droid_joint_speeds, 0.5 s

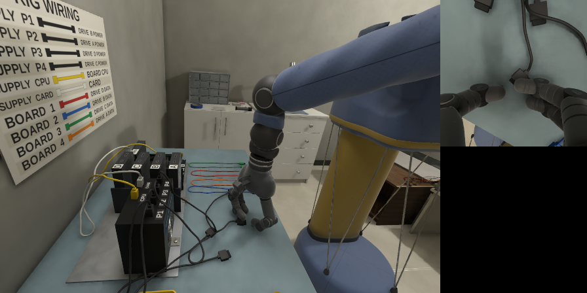R joints 99 18 112 116 64 -6 -76, 359 -760 808, 4 -4 -100, -83 -55 -1, 21, tips 0 -24 159, 15 10 157, -15 30 162. Torso joints 684. Base. Camera 787 -902 1231, -91 9 -41, 7 100 7

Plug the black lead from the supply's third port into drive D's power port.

[0.00, 0.00, 0.00, 0.00, 0.00, 0.00, 0.00, 0.76, 0.000, 0.002, 0.000, 0.000, 0.013, 0.005, 0.000, -0.014, -0.002, 0.000, 0.000, 0.000, 0.000]
